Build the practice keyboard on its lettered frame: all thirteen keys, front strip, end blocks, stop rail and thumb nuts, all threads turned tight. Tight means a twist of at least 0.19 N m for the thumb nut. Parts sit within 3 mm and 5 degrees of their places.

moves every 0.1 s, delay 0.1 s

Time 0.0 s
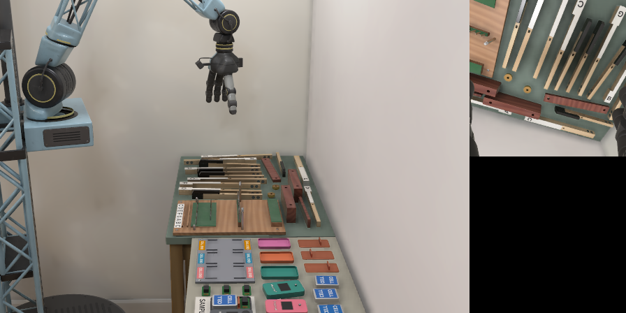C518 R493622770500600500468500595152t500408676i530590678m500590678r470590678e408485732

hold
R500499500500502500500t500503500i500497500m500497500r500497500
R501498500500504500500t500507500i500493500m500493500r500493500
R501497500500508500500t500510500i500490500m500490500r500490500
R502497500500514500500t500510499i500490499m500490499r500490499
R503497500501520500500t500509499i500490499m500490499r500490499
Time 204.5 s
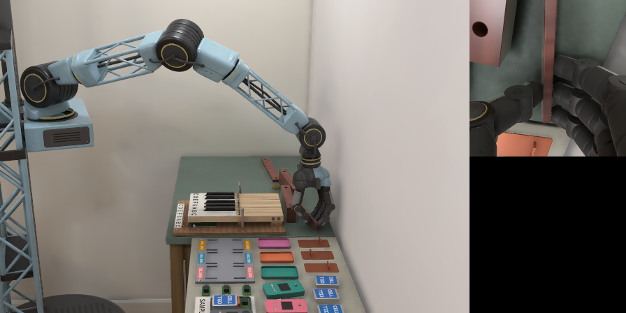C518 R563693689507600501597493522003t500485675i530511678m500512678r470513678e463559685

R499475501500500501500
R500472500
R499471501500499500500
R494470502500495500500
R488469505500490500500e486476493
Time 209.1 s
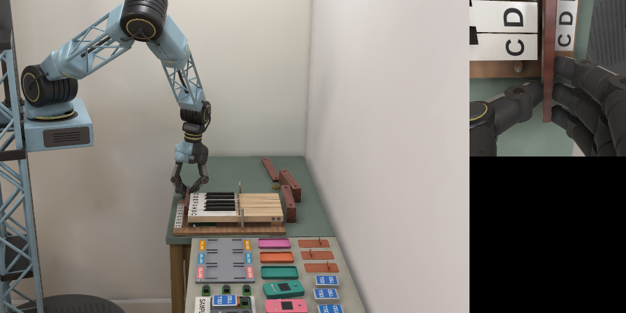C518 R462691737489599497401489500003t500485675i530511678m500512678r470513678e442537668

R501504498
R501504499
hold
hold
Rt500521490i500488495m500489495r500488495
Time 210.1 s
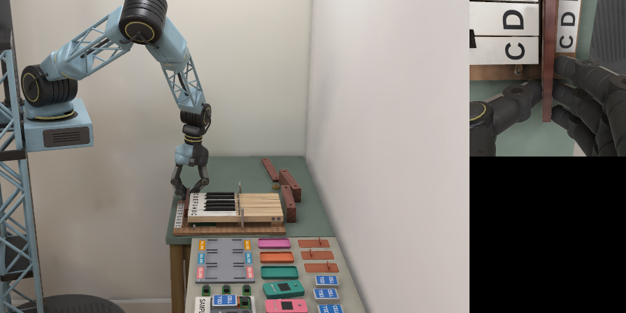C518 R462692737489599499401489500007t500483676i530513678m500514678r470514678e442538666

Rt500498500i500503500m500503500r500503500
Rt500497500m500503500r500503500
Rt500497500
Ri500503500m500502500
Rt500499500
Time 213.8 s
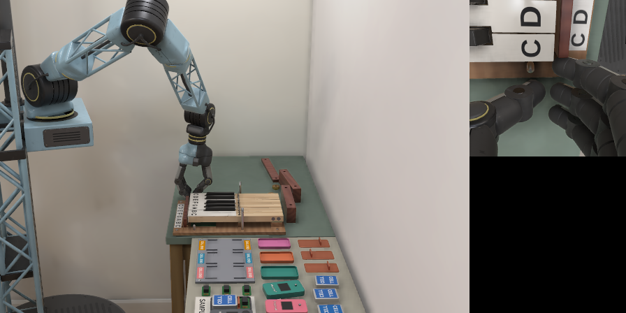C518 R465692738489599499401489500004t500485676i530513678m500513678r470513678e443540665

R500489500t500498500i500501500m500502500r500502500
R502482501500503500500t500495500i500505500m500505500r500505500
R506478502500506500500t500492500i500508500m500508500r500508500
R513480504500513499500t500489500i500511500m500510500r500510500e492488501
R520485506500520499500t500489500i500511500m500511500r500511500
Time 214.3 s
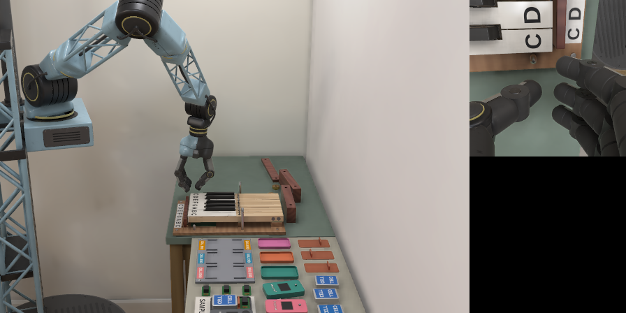C518 R467685738489599500401489506015t500480676i530518678m500518678r470518678e439535666

R528489508500527500500
R532491510500531500500
R535493512500534499500e508497514
R536495512500536499500e509497516
R537496512499537499500e511497520
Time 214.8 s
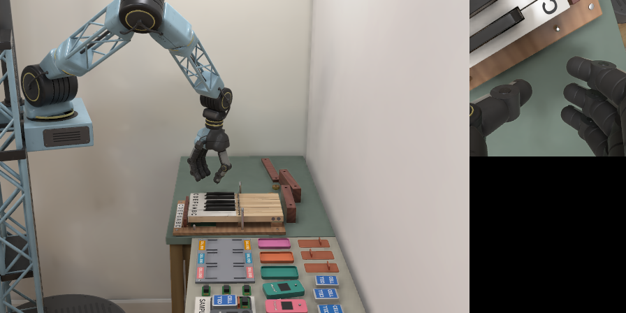C518 R483679743492600505418491556034t500471676i530528678m500528678r470528678e440531670

R537497511499537499500
R537497512499537499500
R537498511499537499500
R537499512499537499500e512498526
R536499512499537499500e513500526
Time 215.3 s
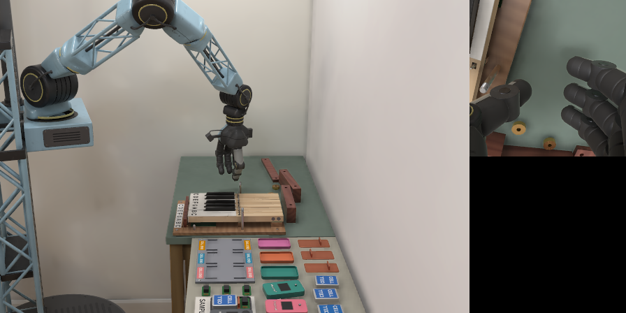C518 R502678749497600507471493595034t500470676i530528678m500528678r470528678e447530683

R536500512499536499500
R537500513499536499500
R537500513499537499500
R537500512499537499500
R537500512499537500500e513506530
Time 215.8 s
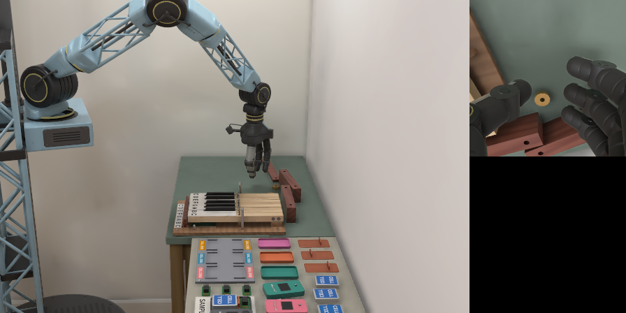C518 R522678756502600505537495593034t500470676i530528678m500528678r470528678e454531698

R536501512499537500500e514510529
R536502511499536500500
R535502512499535500500
R532503511500532500500
R529503510500528499500
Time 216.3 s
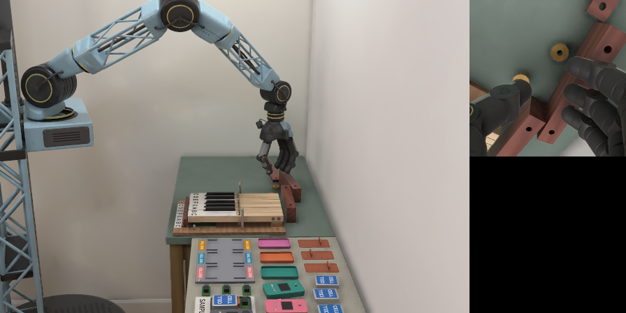C518 R541679762503600502586496551034t500470676i530528678m500528678r470528678e461536714

R523504507499523499500
R517504506499518500500
R511504504500511500500
R507504502500506499500
R503503500500503499500
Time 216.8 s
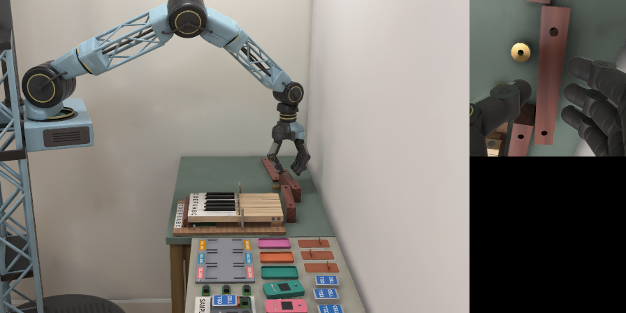C518 R551681765503600500598497520034t500470676i530528678m500528678r470528678e466542724

hold
hold
hold
R500502501
R500505501
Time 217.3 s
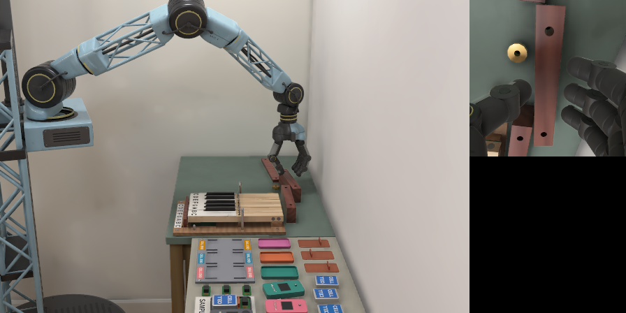C518 R551681765504600500598496518034t500470676i530528678m500528678r470528678e466543725

R500509500
R500512500
R500512500
R499511500
R499509500
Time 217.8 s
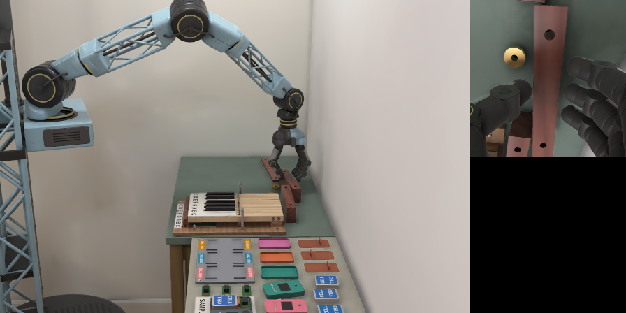C518 R551687765504600500598496518034t500470676i530528678m500528678r470528678e467545726

R499507500e502505497
hold
hold
hold
R500500500t500504500i500496500m500497500r500497500
Rt500506500i500495500m500495500r500495500
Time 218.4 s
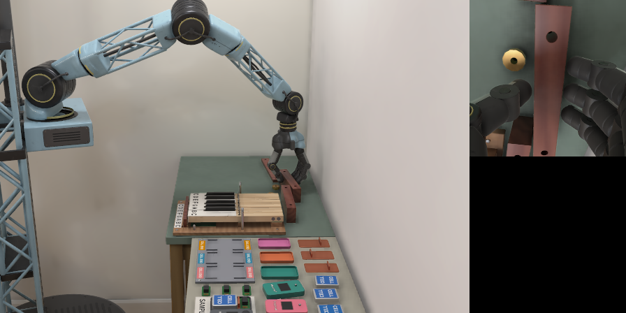C518 R551689765504600500598496518034t500470676i530528678m500528678r470528678e468547725

Ri500495500
Rt500502500i500495500m500495500r500495500
Rt500506498i500497499m500498499r500498499
Rt500518493i500492497m500492497r500492497
R500500500t500528487i500487495m500487495r500487495
Rt500531486i500485495m500485495r500485495
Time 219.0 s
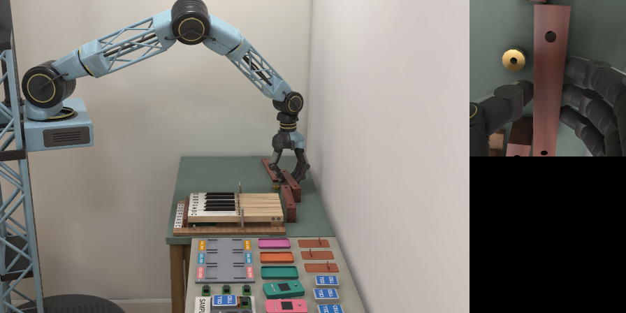C518 R551689765504600500598496518025t500475676i530523678m500523678r470523678e468548725

Ri500484495m500485495r500484495
Rt500529487
hold
Ri500484494
hold
R500496500
R500491500
R500483500
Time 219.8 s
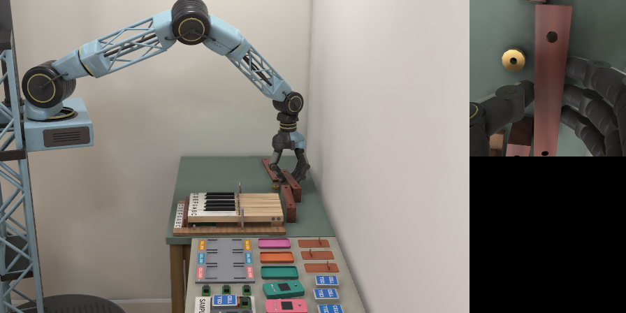C518 R551689765504600500598496518023t500476675i530523678m500523678r470523678e468547725

R500475500
R499470500
R499470500
R497470498500503500500
R491470495500508500500
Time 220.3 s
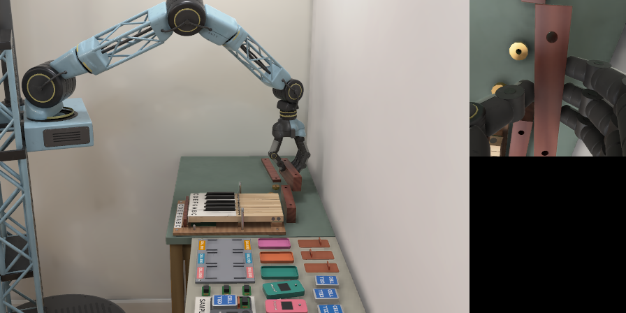C518 R551677765504600500598496518023t500476675i530523678m500523678r470523678e464540724

R482471490500515500500
R473476486500522500500e479467498
R466482481500528501500
R460487478500533500500
R456491476499537500500
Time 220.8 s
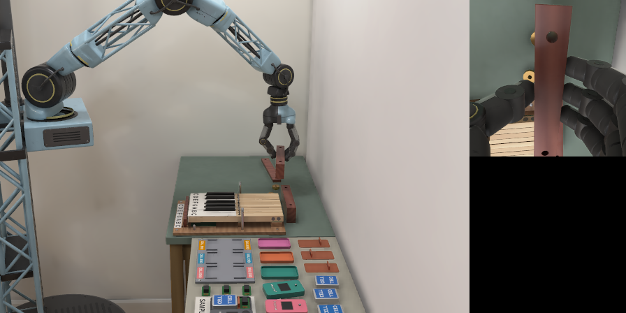C518 R538664758505600499598495481023t500476675i530523678m500523678r470523678e451520724

R455494477499538501500
R455497476500538501500
R455499475500538501500e476476508
R455500475499537500500e478479508
R457501476499537501500
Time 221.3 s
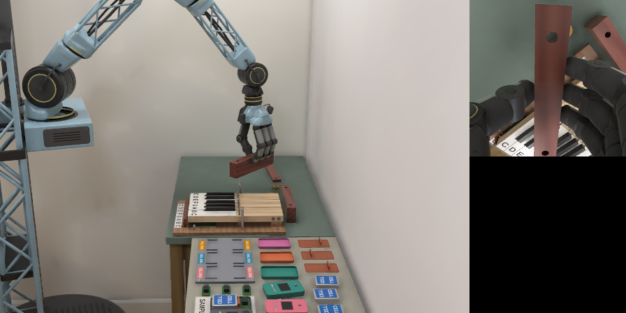C518 R517662747504600496568495427023t500476675i530523678m500523678r470523678e440507729

R460502478499535501500
R464502481499531501500
R469503484499525501500
R476504487500520501500
R483505490500514500500
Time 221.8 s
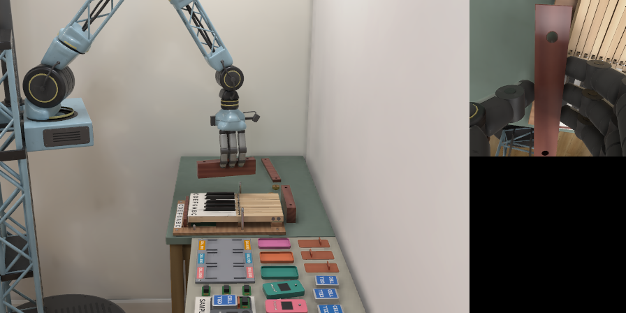C518 R497663736501600494516494401023t500476675i530523678m500523678r470523678e431500733

R490505494499509500500
R495504498
R498502499500501501500
hold
hold
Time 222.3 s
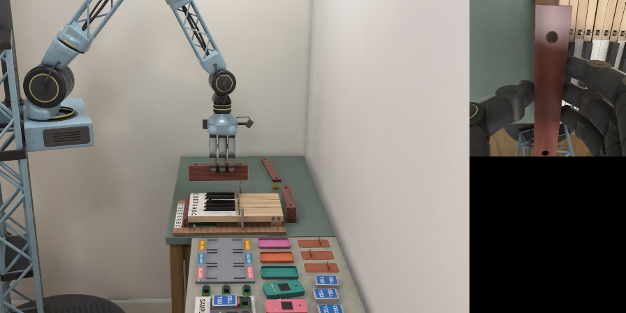C518 R492666733500600494501494400023t500476675i530523678m500523678r470523678e431499734

hold
R501500501
R501502500
R500503500
R500503500500501501500
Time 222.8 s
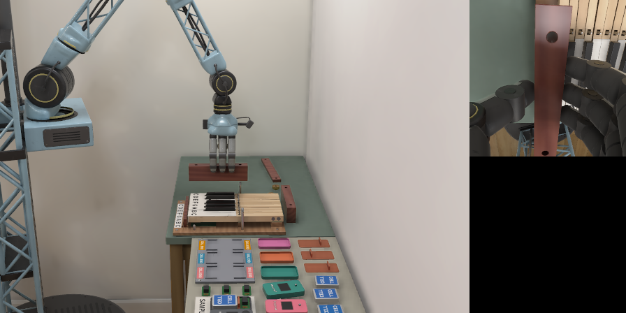C518 R492666733500600494501494400023t500476675i530523678m500523678r470523678e431500734

R500504500
R500506500
R500507500
R500506500
R500506500
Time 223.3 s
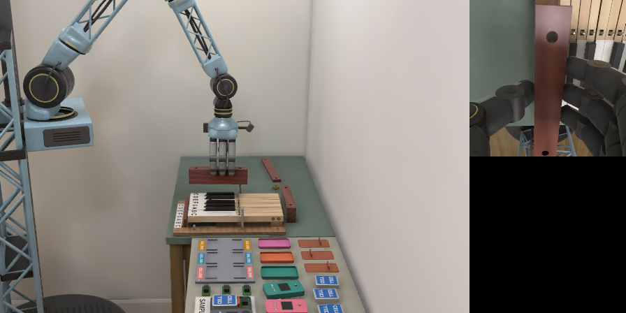C518 R492669733499600494500494400023t500476675i530523678m500523678r470523678e433502734

R500506500
R499504501
Rt500528488m500484495r500483494
R500499500
hold
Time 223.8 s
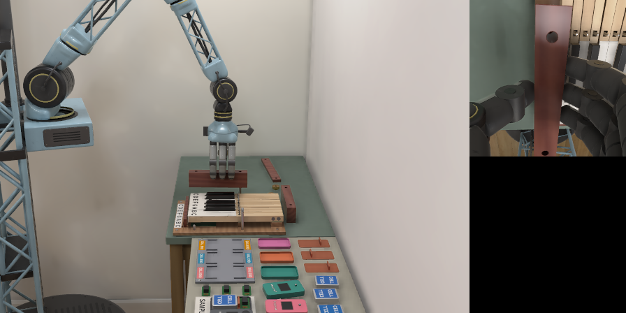C518 R492672733499600494500494400023t500476675i530523678m500523678r470523678e435503735

R500499500
hold
R500500500
R500503500
R500507500
R500512501
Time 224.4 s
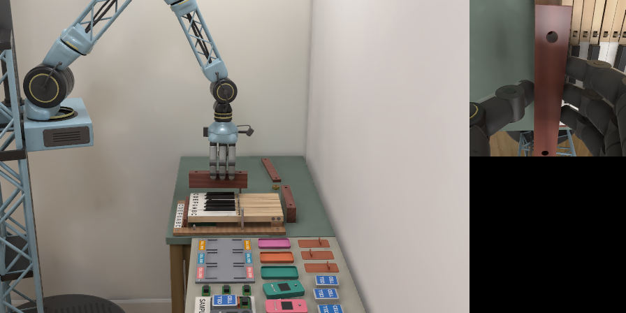C518 R492673733499600494500494400023t500476675i530523678m500523678r470523678e436504735

R500514500500499500500
R500515500
R500512499500498500500e508508499
R499510500e507507498
R499508500e505505499
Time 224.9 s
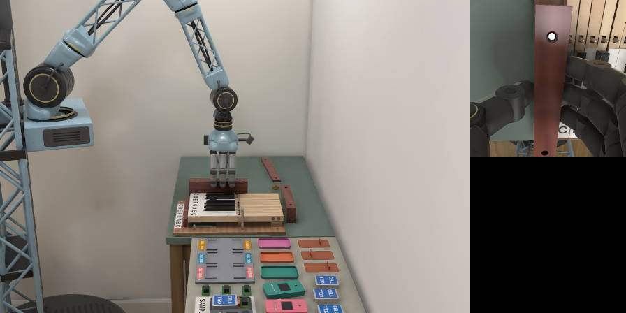C518 R492681733499600494502494400023t500476675i530523678m500523678r470523678e441509735

R500506500e504504500
R500504500e503503500
Re501501500
hold
hold
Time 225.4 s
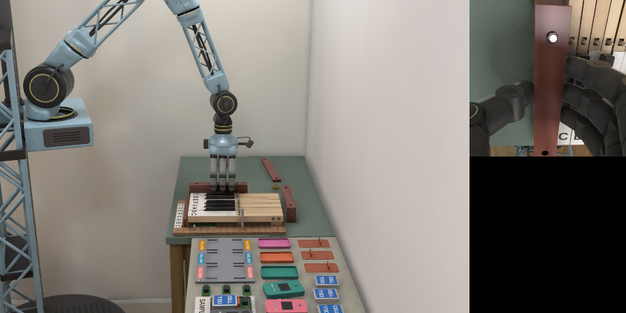C518 R492683733499600494502494400023t500476675i530523678m500523678r470523678e443510735

hold
Rt500515495i500492497m500492497r500491497
Rt500501500i500499500m500499500r500499500
Rt500499500i500501500m500501500r500501500
hold
Rt500500499i500501500m500501500r500501500
Rt500500499i500501500m500501500r500501500
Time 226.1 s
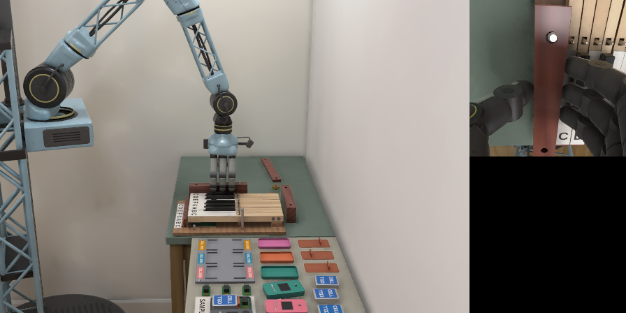C518 R492683733499600494502494400028t500474676i530525678m500525678r470524678e443510735

R500500500t500497500i500503500m500502500r500503500
Rm500502500
Rt500497500m500502500
hold
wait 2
R500495500
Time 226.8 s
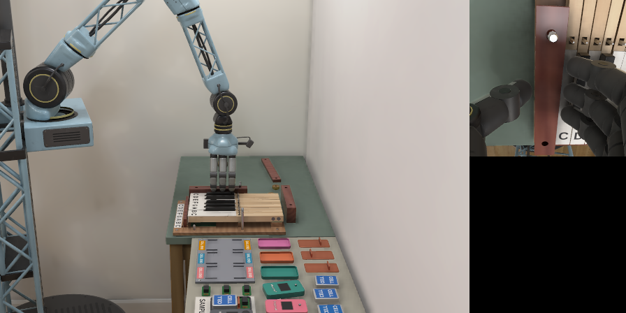C518 R492683733499600494502494400033t500471676i530527678m500527678r470527678e443510735

R501489500500499499500t500499500m500501500
R505485500500496499500
R510484500500491500500
R519487501500485500500
R526491500500479500500e503503484
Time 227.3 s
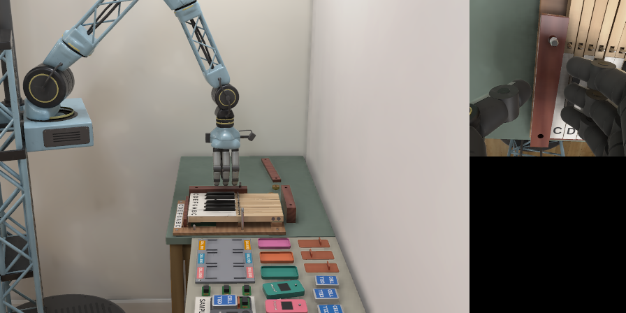C518 R495677733500600494511494401034t500470676i530527678m500528678r470527678e439507734

R533494501500473500500
R538496500500468500500
R541498502501465500500
R543498502501464500500
R544500501501464500500
